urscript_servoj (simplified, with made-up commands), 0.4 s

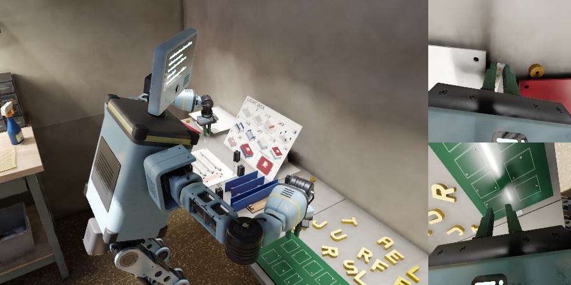R joints 115 91 -95 113 89 -88 -53, 371 -498 960, 0 -1 -100, -97 26 0, 24. L joints 103 54 -92 75 -93 79 -75, 560 422 877, 0 0 -100, -99 11 0, 14. Torso joints 444. Base. Camera -312 -1053 1842, 46 73 -51, 85 -53 1
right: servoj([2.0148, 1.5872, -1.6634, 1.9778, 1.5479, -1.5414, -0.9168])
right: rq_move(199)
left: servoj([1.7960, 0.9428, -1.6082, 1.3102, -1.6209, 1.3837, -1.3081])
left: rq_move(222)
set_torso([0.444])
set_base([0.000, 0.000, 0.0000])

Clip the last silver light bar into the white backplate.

left: servoj([1.7962, 0.9438, -1.6027, 1.3113, -1.6216, 1.3892, -1.2102])
left: rq_move(255)
set_base([0.000, 0.000, -0.0001])
